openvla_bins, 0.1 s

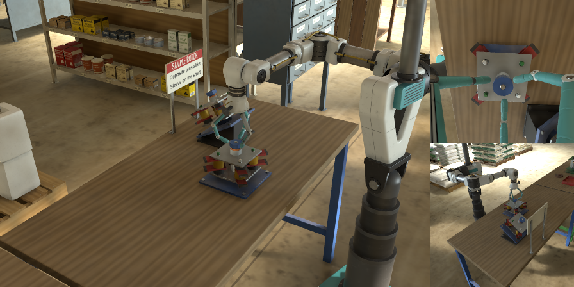R 77 9 1763, 1 88 48, -48 -41 77, 54, tips 0 -34 179, 30 15 175, -25 20 174. Base. Camera 988, -1 -88 -48

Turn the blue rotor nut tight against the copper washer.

128 114 120 128 128 128 83 128 128 128 127 128 127 129 127 127 128 128 128
